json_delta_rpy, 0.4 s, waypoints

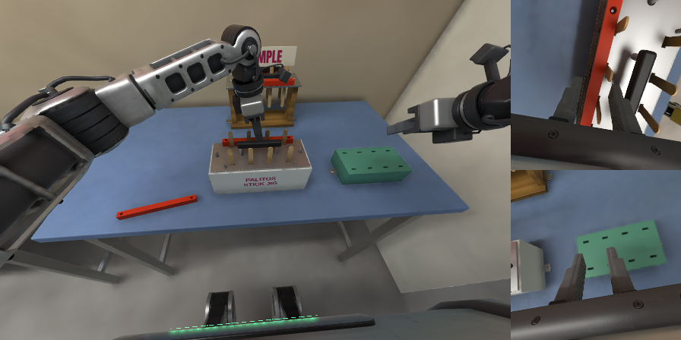R 416 -360 207, 65 0 -76, 0 -100 0, 28. L 508 -41 144, 0 -18 -98, -100 0 0, 35. Base. Head -4 50. Camera 117 -5 445, 64 -4 -77, -7 -100 0

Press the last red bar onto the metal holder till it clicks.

{"right": {"position": {"x": -0.1, "y": -0.1, "z": 0.1}}, "left": {"position": {"x": -19.3, "y": 39.3, "z": 58.3}, "rotation": {"roll": 0.0, "pitch": -0.1, "yaw": 1.8}}}
